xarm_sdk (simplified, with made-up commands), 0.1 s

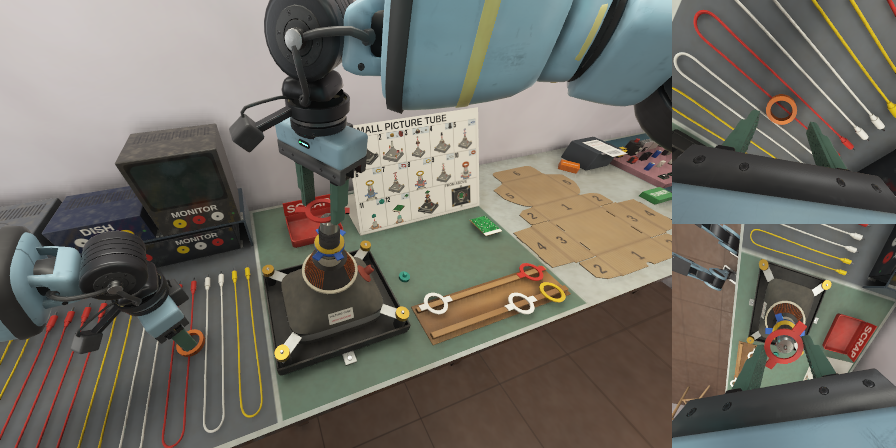R 489 18 308, 0 0 -100, 69 73 0, 51. L 413 300 60, 0 1 -100, 67 74 1, 67. Base. Head 0 44. Camera 195 0 556, 72 0 -70, -1 -100 0
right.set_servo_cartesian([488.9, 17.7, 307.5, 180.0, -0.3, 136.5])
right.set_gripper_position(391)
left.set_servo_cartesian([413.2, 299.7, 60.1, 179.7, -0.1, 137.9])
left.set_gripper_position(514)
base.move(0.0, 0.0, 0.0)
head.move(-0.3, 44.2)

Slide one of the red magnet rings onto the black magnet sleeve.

right.set_servo_cartesian([492.9, 12.7, 299.5, 180.0, -0.3, 136.5])
right.set_gripper_position(302)
left.set_servo_cartesian([413.4, 299.5, 60.0, 179.7, -0.1, 137.9])
base.move(0.0, -0.1, 0.0)
